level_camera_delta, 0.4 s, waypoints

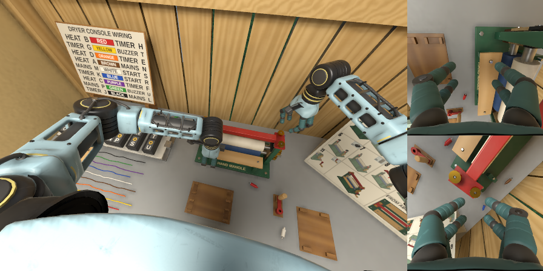R 345 481 371, 0 100 0, -43 0 90, 33, tips 19 -25 131, 19 25 131, -19 24 131, -19 -24 131. L 32 596 287, 4 99 11, 24 -11 96, 66, tips 19 41 131, 19 -41 131, -19 -41 131, -19 41 131. Base. Camera 1548, 0 84 55, 100 0 0

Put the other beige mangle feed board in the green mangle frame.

R499500500500500500501t500500500i500500500m500500500r500500500 L406520477499500501502t500501500i500499500m500499500r500501500 B500500500
